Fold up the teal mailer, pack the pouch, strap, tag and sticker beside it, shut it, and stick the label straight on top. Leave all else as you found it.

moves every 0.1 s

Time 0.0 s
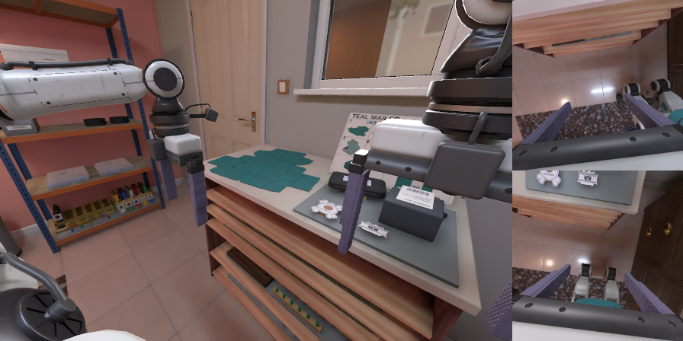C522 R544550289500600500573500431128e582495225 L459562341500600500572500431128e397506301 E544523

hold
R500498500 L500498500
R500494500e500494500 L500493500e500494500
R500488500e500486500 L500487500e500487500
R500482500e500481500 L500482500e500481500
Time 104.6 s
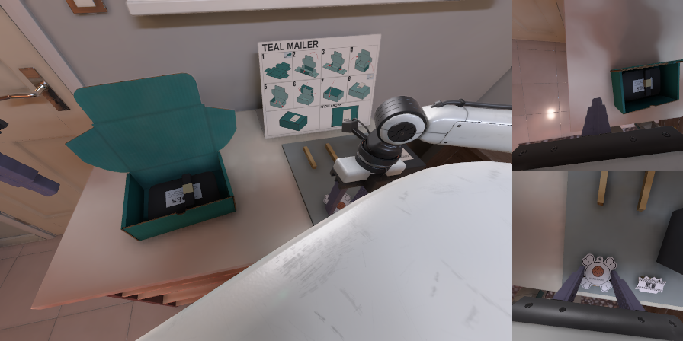C551 R557614309499600493598502520063e627538286 L398580301520598507592479532000e380515221 E469552

R499494502
R498487504
R497480508
R494475513
R488471521
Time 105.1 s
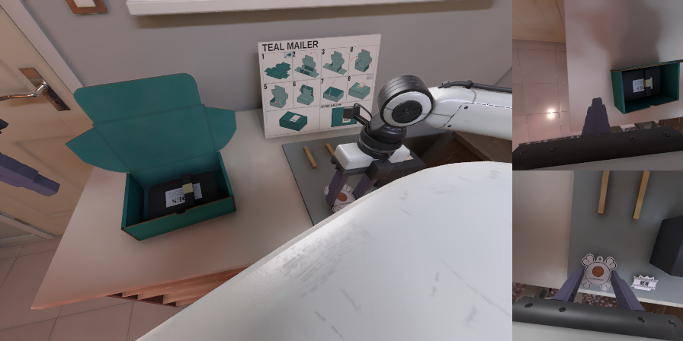C551 R555605313499600493598502519063e626537289 L398580301520598507592479532000e380515221 E469552

R483469527
R477470529
R472474528501499500500
R462481525502497500500
R452489521503496500500e460479542
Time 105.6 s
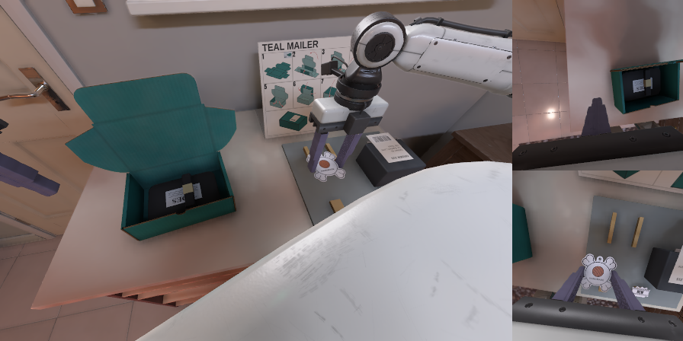C551 R541590328500600494598502522063e612530310 L398580301520598507592479532000e380515221 E469552

R446494517503495500500
R445496513503495500500
R444499506502496501500
R444500500502497501500
R444500493e448488520
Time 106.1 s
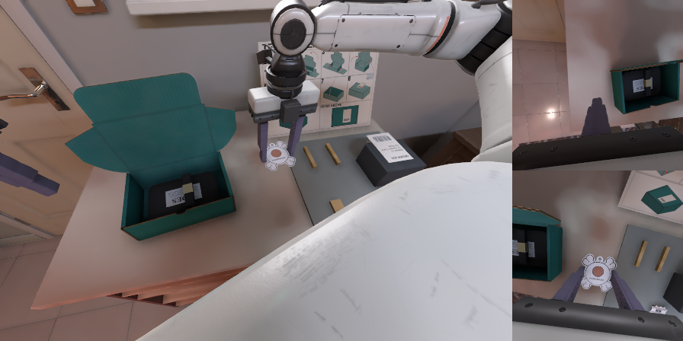C551 R510588333501600498596500529063e584521329 L398580301520598507592479532000e380515221 E469552

R444500488501499501500e447488515
R445501485501499501500e447492511
R446502485501499501500e446495507
R445501485e447497503
R445501485500499501500e445498498
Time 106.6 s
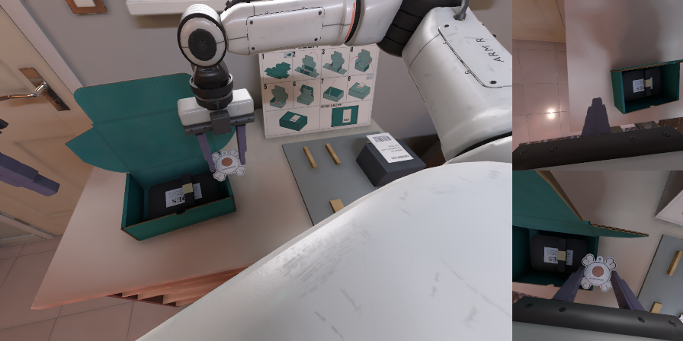C551 R479589325501600499595500531063e553517334 L398580301520598507592479532000e380515221 E469552

R445501485
R446501485501499501500
R446500485
R447502486
R453510489501499501500e457507482
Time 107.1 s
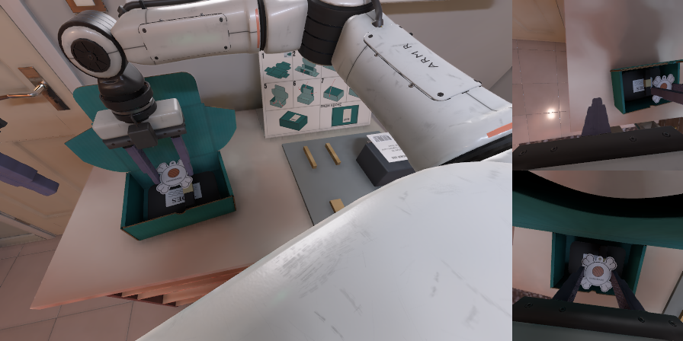C551 R449589316501600499595499532063e523518327 L398580301520598507592479532000e381515221 E469552

R463520494e465511484
R479527500e482514492
R493532503e494516499
R499529503
R500523502
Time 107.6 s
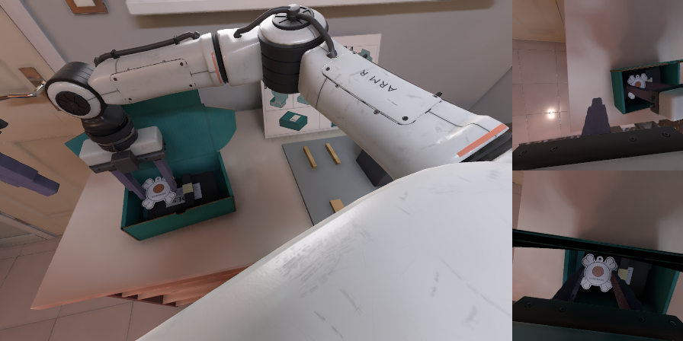C551 R438603315500600500594500533063e512525323 L398580301520598507592479532000e380515221 E469552

R501518501
R501512501
R501506500
hold
hold
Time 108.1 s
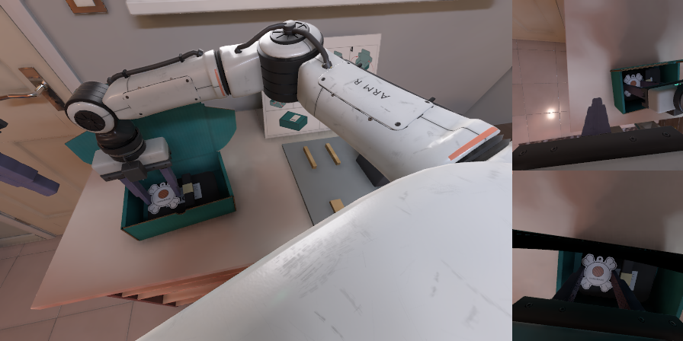C551 R438609315500600500594500533063e512529323 L398580301520598507592479532000e380515221 E469552

hold
R500500501500500500510
hold
hold
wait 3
R499495500
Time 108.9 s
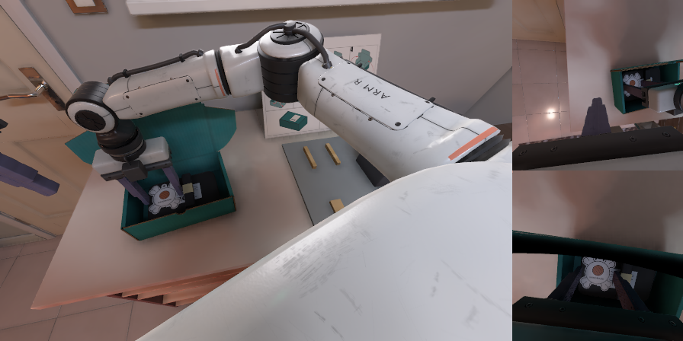C551 R438609315500600500594500533073e512529323 L398580301520598507592479532000e380515221 E469552

R499486500
R501474500
R502464500e505480500
R511462502500499500497e513478504
R527468507500498500496e526479511
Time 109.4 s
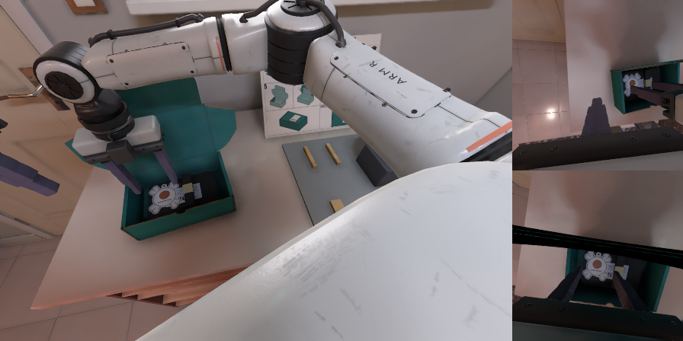C551 R440594315500600501594500534073e515521324 L398580301520598507592479532000e381515222 E469552

R542479512500497500500
R552491514499496499500
R557499515499495499497
R558501515499495499500
R558501515500495499497e557500508
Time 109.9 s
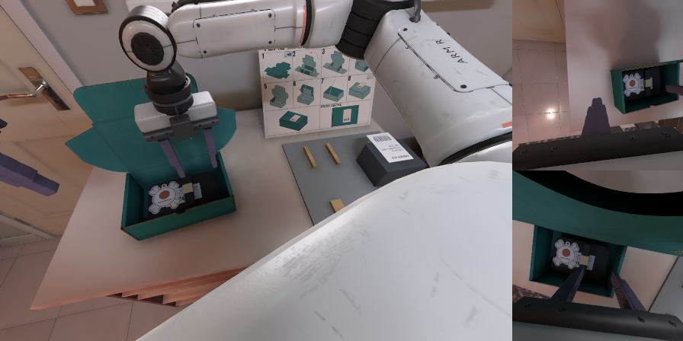C551 R468588323499600500591501541066e543517333 L398580301520598507592479532000e380515221 E469552

R558500516500494499500e557500503
R558500516500494499497e556504499
R558501516499495498500e556504494
R558501513499494499497
R558501508500492499500
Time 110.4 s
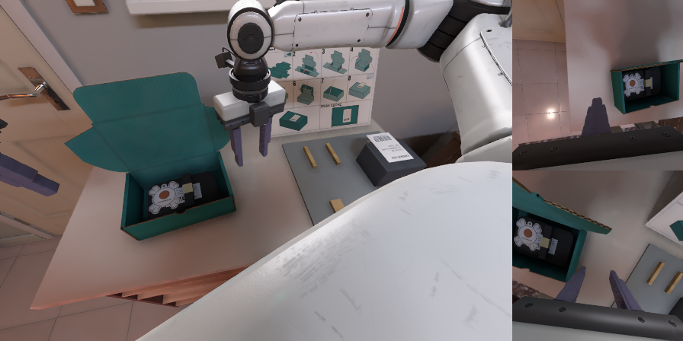C551 R500588331499600500586501551057e576519331 L398580301520598507592479532000e381515221 E469552

R557500502500487499497
R555500494500480499500
R555500489500475499500
R555500486500474499500
R554501485500475499500
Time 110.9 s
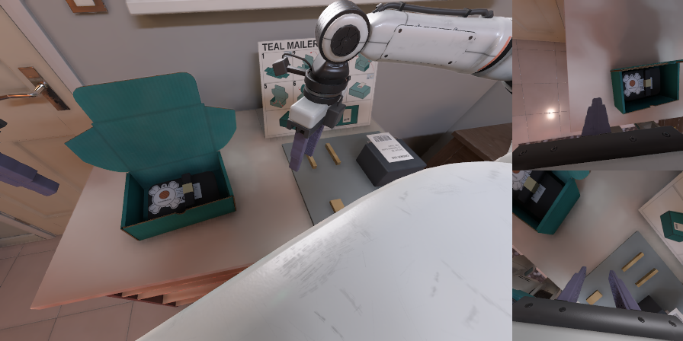C551 R531588328499600500561501579054e606527316 L398580301520598507592479532000e380515221 E469552

R554501485500475498500
R555500485500474498500
R555500486500474499500
R555500486500475499500e526525442
R554500485500475499500e521521439
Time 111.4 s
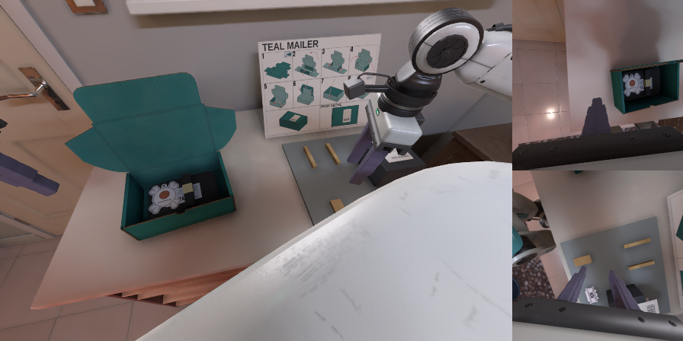C551 R561588320499600501517499599054e627540286 L398580301520598507592479532000e380515221 E469552

R553503485499475499500e516508437
R554507486499475498500e512495434
R545514490500481499500e505487444
R531524494e501489460
R519527498500498499500e499496478
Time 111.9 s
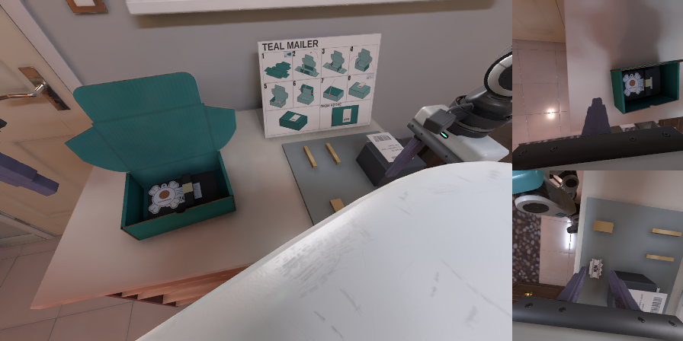C551 R586595314499600500481500598054e632539255 L398580302520598507592479532000e380515222 E469552

R510524500
R505516500
hold
R500501500
hold
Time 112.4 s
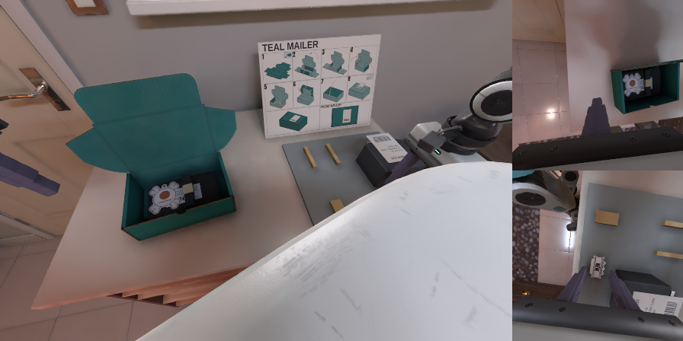C551 R589602313500600500481500598054e632539251 L398580301520598507592479532000e380515221 E469552

hold
R499507499
R499514499
R499519500501500499500
R499521500
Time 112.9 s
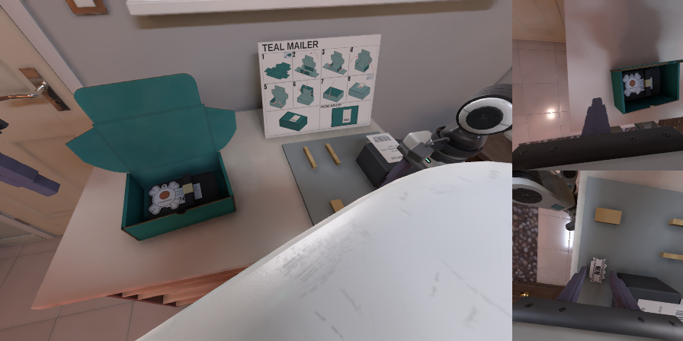C551 R589609313500600500480500598054e632538251 L398580301520598507592479532000e380515221 E469552

R499517500e500502501
R500512500e500503500
R500506500
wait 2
R500500500500500500497
R500500500500500500496
hold
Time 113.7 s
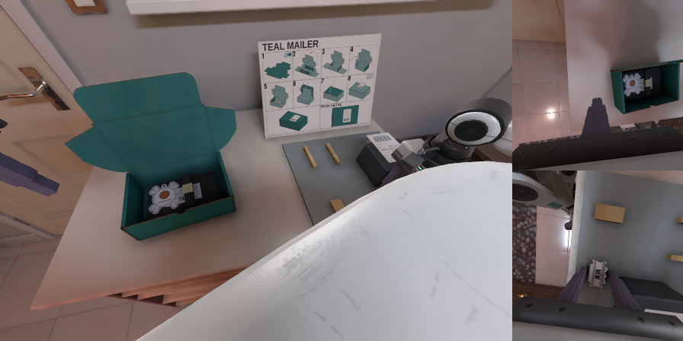C551 R589613313500600501481500598054e632538252 L398580301520598507592479532000e380515221 E469552

hold
R500500500500500500497
hold
R500500500500500500497
hold
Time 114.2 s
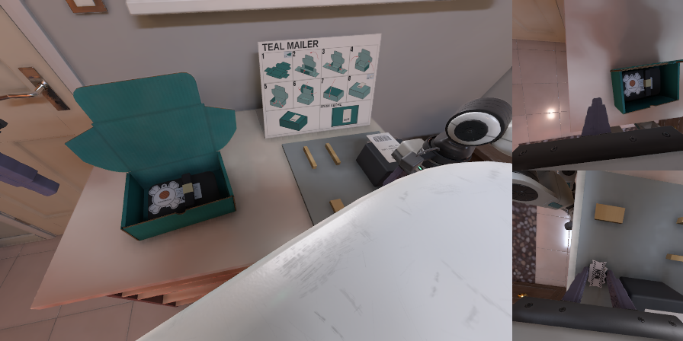C551 R589613313500600501481500598044e632538252 L398580301520598507592479532000e380515221 E469552

R500500500500500500497
hold
R500500500500500500497
hold
R500500500500500500497
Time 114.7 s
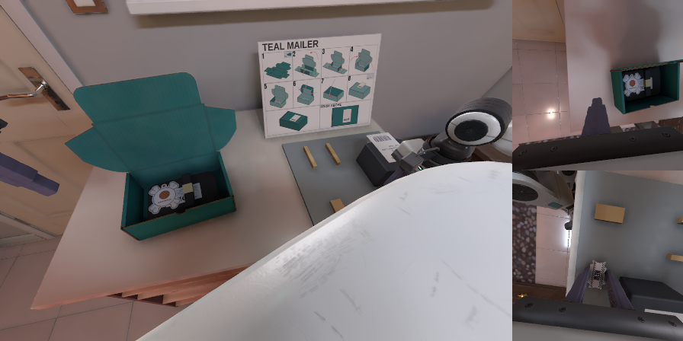C551 R589613313500600501481500598039e632538252 L398580301520598507592479532000e380515221 E469552

hold
R500500500500500500497
R500498500
R500491500
R500483500
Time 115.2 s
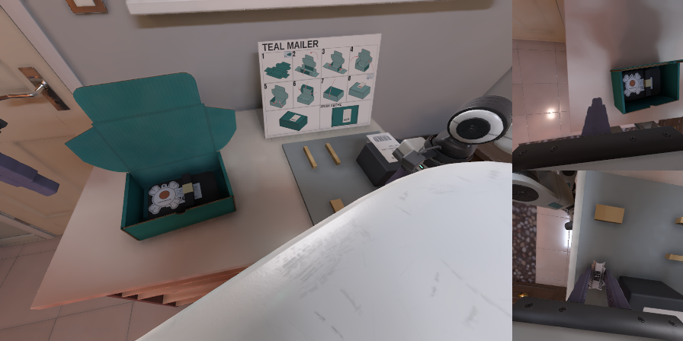C551 R589612313501600501481499598033e632538252 L398580301520598507592479532000e380515221 E469552

R500473500e500501499
R499465500e500503501
R498462500499500500503e501501506
R493463502499501500500e502491513
R475473508500509500500e502484532
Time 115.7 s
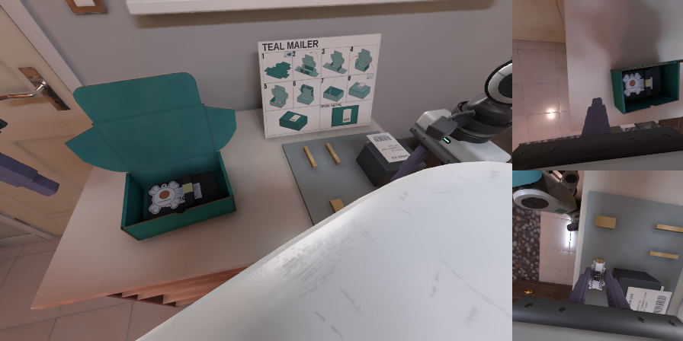C551 R587593313500600500481500598033e632537254 L398580301520598507592479532000e380515221 E469552

R457484514500518500500
R447493516499522500500
R444497517500524501497
R444499517500525501500
R444499518500525501500
